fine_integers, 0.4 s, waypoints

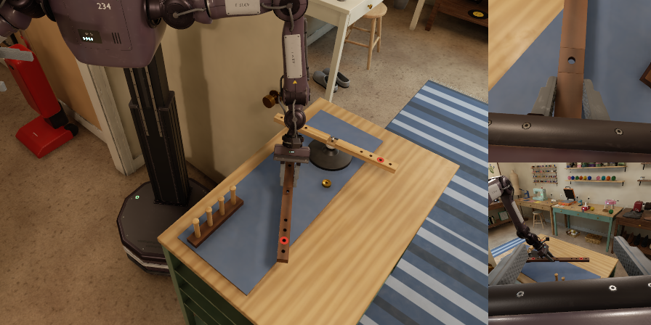R 444 -54 591, -3 100 -7, 100 4 5, 110. L 280 574 99, 59 0 -81, -1 -100 0, 31. Base. Camera 1090 529 1087, -66 -8 -74, -12 99 0
44413,-5392,59135,-12095,-13184,-11913,11000,27973,57355,9922,29854,-123,9753,3146,0,0,0

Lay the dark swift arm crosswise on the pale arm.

44411,-5419,59132,-12084,-13182,-11928,11000,25069,59277,11497,30486,6601,9984,0,-10,4,-3
